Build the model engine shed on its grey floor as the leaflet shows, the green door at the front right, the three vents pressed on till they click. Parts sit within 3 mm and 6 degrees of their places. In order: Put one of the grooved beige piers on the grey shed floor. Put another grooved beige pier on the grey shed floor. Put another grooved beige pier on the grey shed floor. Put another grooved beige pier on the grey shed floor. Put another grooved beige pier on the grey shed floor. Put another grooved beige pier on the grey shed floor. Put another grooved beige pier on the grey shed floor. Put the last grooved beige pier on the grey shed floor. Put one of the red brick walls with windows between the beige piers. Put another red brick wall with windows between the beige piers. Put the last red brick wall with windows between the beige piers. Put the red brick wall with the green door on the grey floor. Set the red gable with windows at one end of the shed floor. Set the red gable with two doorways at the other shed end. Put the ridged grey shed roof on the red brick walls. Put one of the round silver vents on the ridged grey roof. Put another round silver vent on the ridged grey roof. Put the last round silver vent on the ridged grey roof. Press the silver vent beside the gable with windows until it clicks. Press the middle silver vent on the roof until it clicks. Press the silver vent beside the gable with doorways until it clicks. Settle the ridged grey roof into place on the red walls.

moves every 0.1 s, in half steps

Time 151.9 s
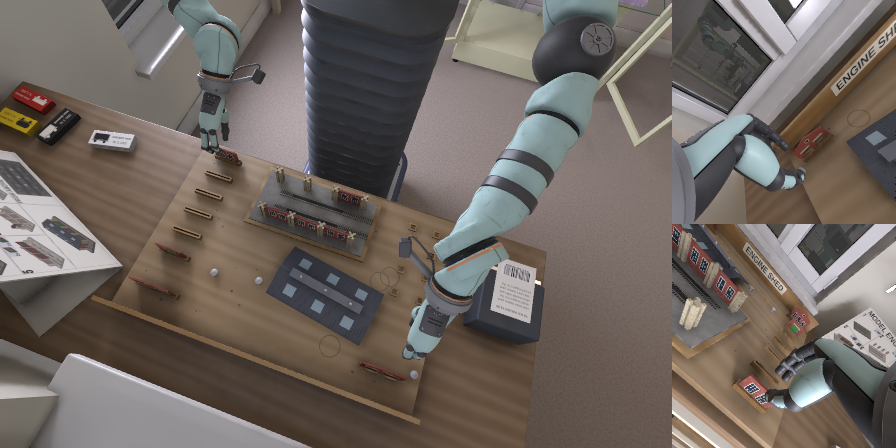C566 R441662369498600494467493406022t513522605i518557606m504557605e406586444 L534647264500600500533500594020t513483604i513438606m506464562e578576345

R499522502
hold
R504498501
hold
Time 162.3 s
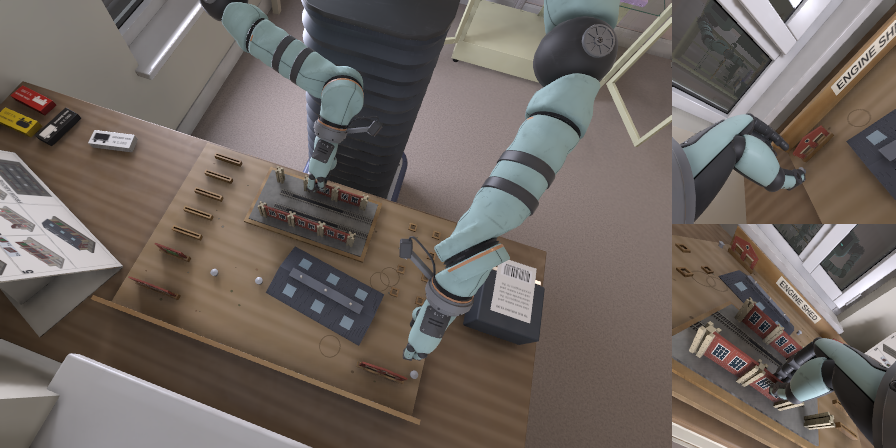C566 R497666346499600495453495412002t512530605i518544606m503546605e450607413 L534648264500600500533500594020t513483604i513438606m506464562e578576345

Rt501498500i500502501m500503500
R499492502t501498500i500502500m500503500
R499470502t501492500i500512501m500508500
R497446501t500492500i500513500m500509500
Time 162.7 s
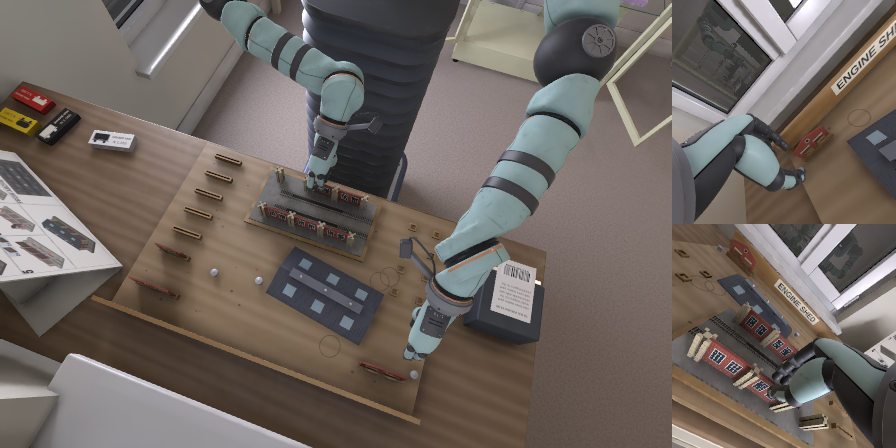C566 R497662345499600495453495412012t513526605i517550607m503552605e450607414 L534648264500600500533500594020t513483604i513438606m506464562e578576345

R486446497499498502500t500494500m500507500
R469460491i500504499e469482493
R442478478500496500500
R418492467500494500500
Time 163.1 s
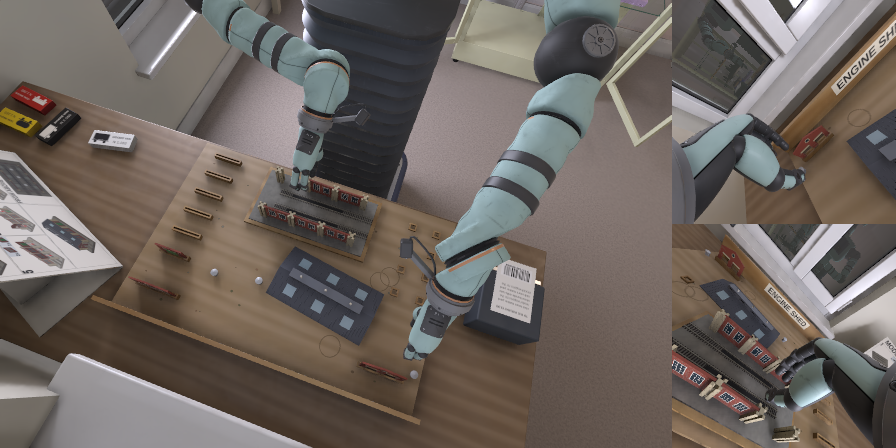C566 R487655342499600495455495411022t513522605i517557606m503557605e442604413 L535648264500600500533500594020t513483604i513438606m506464562e578576345

R405496463
R403498464498496499500e444458496
R403496462497494501500e447456493
R403496462499494502500e457460495
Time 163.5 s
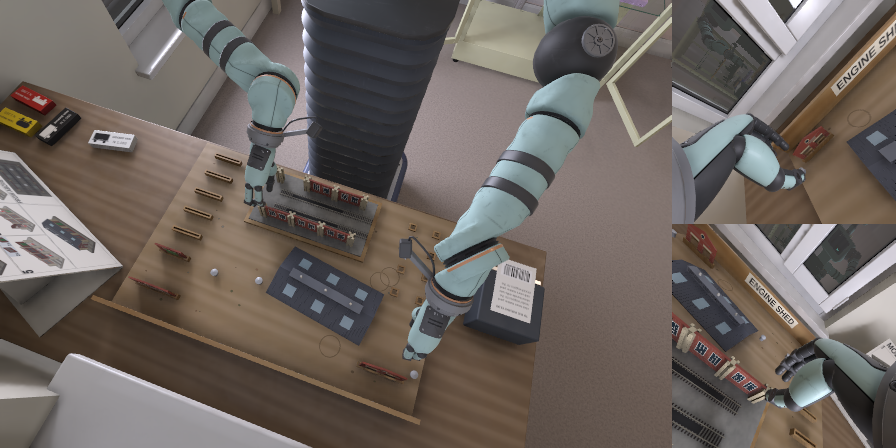C566 R466655333498600494459494409022t513522605i517557606m503557605e430595412 L534648264500600500533500594020t513483604i513438606m506464562e578576345

R404498464499496502500e465464498
R405496463499496502500
R403496462500494500500
R403496464498494499500
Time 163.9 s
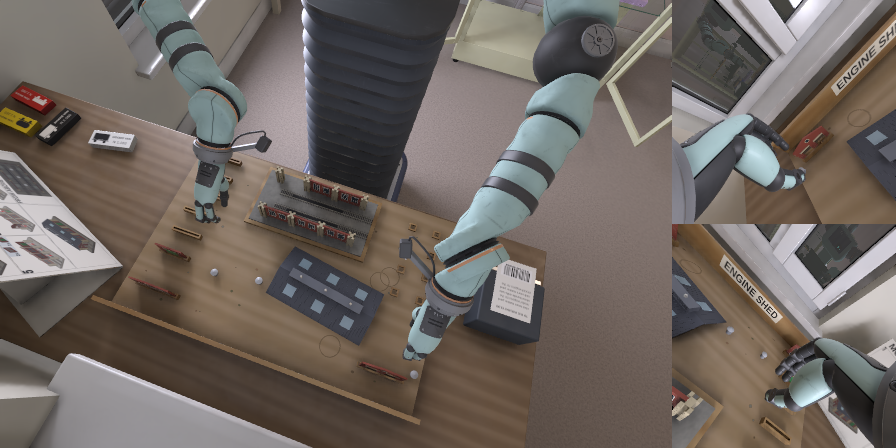C566 R447655325498600494462494408022t513522605i517557606m503557605e423587411 L534648264500600500533500594020t513483604i513438606m506464562e578576345

R403496464497496501500
R409496464499496502500
R422496469499496502500
R438500477497496501500
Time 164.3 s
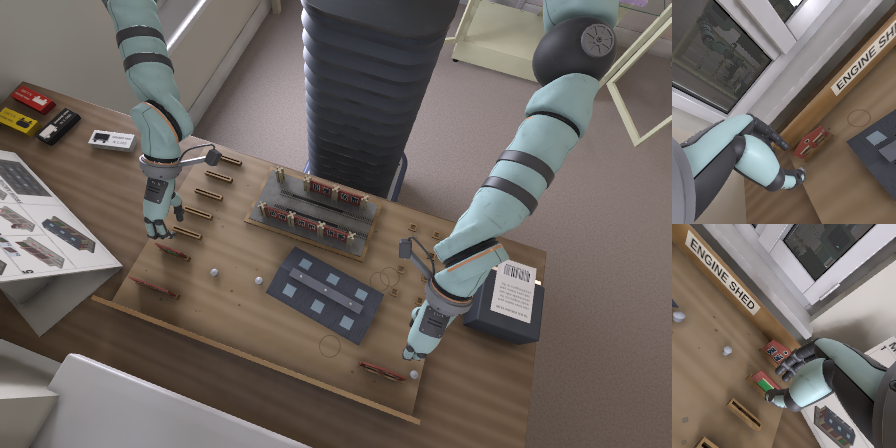C566 R425655316498600494466493406022t513522605i517557606m503557605e422582408 L534648264500600500533500594020t513483604i513438606m506464562e578576345

R464514487
R487524495
R499518502
hold
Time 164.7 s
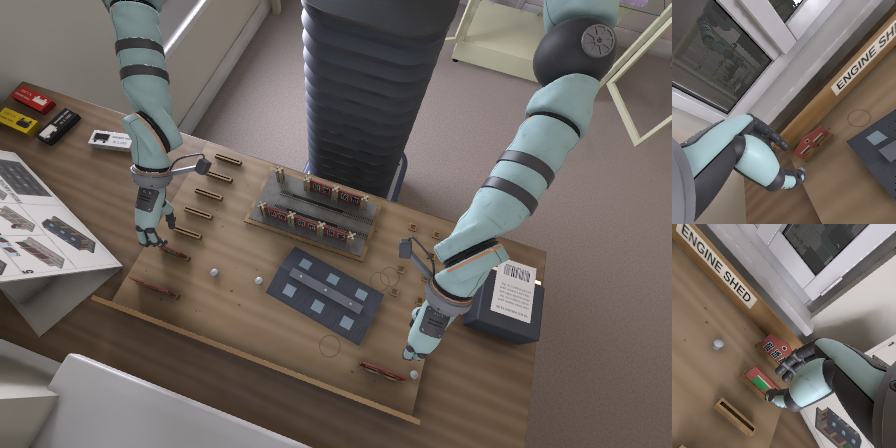C566 R422660314498600493466493406022t513522605i517557606m503557605e426583405 L534648264500600500533500594020t513483604i513438606m506464562e578576345

hold
hold
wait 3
R503496503
hold
